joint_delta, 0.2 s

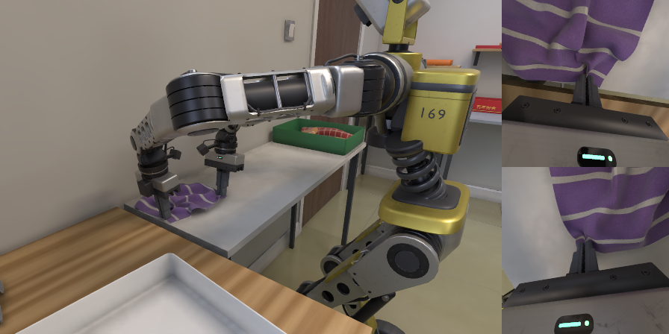R joints 74 -19 -96 49 -96 71 -28, 427 189 15, -2 18 -98, 99 12 1, 2. L joints 87 64 -111 84 -81 64 -73, 453 378 14, 0 -14 -99, -100 0 -1, 3. Torso joints 335. Base. Camera -150 805 413, 57 -75 -35, -79 -61 1

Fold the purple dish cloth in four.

R499500500500500500500503 L494497497496500497498497
